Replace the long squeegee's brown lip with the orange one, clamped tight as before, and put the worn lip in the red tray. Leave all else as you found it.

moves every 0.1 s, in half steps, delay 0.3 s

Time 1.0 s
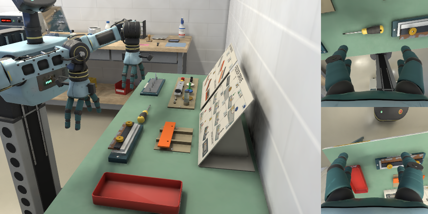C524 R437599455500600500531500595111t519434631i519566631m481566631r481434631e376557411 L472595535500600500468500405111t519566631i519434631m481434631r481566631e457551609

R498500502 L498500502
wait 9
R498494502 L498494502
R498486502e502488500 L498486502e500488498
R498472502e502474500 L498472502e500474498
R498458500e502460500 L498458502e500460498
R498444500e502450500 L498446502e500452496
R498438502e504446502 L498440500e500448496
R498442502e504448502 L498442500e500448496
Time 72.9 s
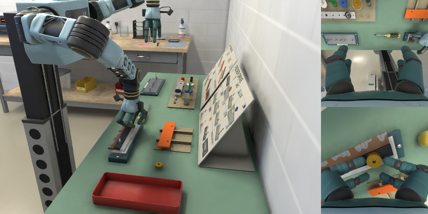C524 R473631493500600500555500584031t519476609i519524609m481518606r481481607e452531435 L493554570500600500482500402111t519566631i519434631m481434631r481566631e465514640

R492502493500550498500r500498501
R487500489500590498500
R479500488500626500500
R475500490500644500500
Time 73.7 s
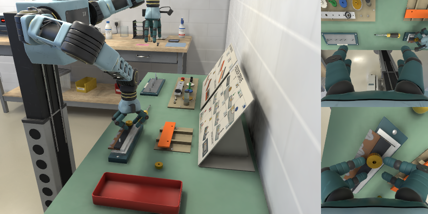C524 R471631491500600500595500531031t519476609i519524609m481523609r481477609e449534431 L493554570500600500482500402111t519566631i519434631m481434631r481566631e465514640

R481500515500652498500
R483500519500650500500
R488500521502650500500
R492500523502650500500
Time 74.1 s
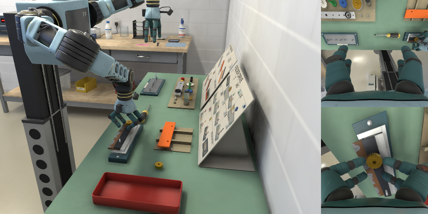C524 R467631492500600500583499445031t519476609i519524609m481523609r481476609e446539429 L493554570500600500482500402111t519566631i519434631m481434631r481566631e465514640

R498500524500652498500e499532510
R504498522500652500500
R508498521500652498500
R513500519500652498500
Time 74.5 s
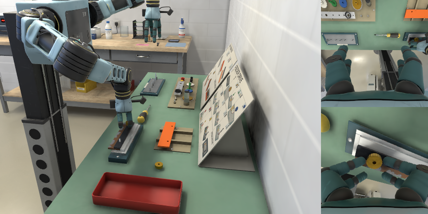C524 R465631495500600500509500400031t519476609i519524609m481523609r481476609e444545428 L493554570500600500482500402111t519566631i519434631m481434631r481566631e465514640

R517500515500650498500
R519500509500650500500e495530510
R520500503500650500500e493526508
R520500499500652500500e490526505
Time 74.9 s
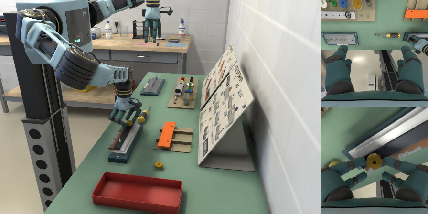C524 R466631499500600500427500431031t519476609i519524609m481523609r481476609e444551430 L493554570500600500482500402111t519566631i519434631m481434631r481566631e465514640

R521498493500652498500e486526503
R519498489500652498500e482526499
R515500483500650498500e480524497
R511500481500650498500e478524494
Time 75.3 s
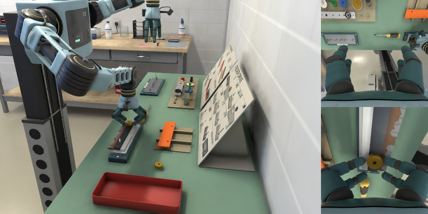C524 R470631500500600499401500514031t519476609i519524609m481523609r481476609e442556432 L493554570500600500482500402111t519566631i519434631m481434631r481566631e465514640

R507500480500630500500t500505500i500495500m500495500r500505500e478520494
R503500486500594500500e484514495
Rt500505500i500495500r500505500
R500500498500508498500t500503500i500500499m500495501r500505500
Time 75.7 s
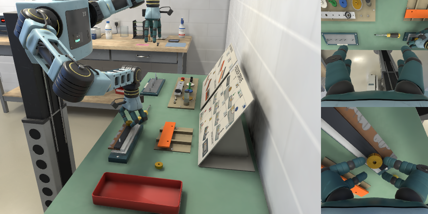C524 R473631498500600499449501586031t519476609i519524609m481523609r481476609e439561431 L493554570500600500482500402111t519566631i519434631m481434631r481566631e465514640

R498498506500460498500t500501499i500498499m500499500r500501499
R493500514500412500500t500503498i500495497m500497498r500503498
R489500519500374500500i500493496m500497497r500503497
R485500519500356500500t500503498i500494497
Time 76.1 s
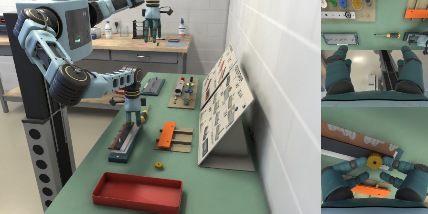C524 R474631496500600500487500599024t519480610i519521610m481518609r481482609e437562431 L493554570500600500482500402111t519566631i519434631m481434631r481566631e465514640

R481498515500350500500t500504498i500494497r500503498e522472504
R477498510500348500500r500502500e522468502
R473498506500348500500m500499500
R474498500500348500500
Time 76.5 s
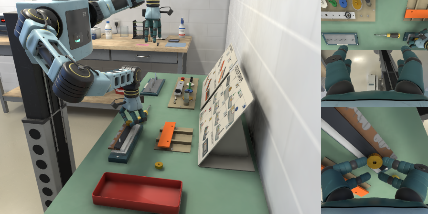C524 R473631499500600500431500573022t519481609i519520609m481515607r481485607e440560432 L493554570500600500482500402111t519566631i519434631m481434631r481566631e465514640

R474498494498350502500
R475498490498350500500
R479498484500350500500e507464490
R481498481500348500500e505462488
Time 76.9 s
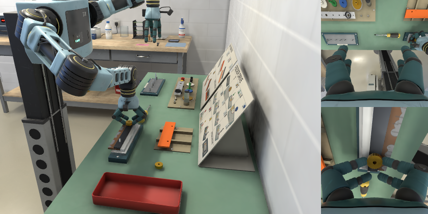C524 R469631500501600500400501491022t519481609i519520609m481514606r481486607e443555431 L493554570500600500482500402111t519566631i519434631m481434631r481566631e465514640

R488498477500348500500e505462490
R492498475498350500500e505462490
R498498474500350502500
R502498474500350502500
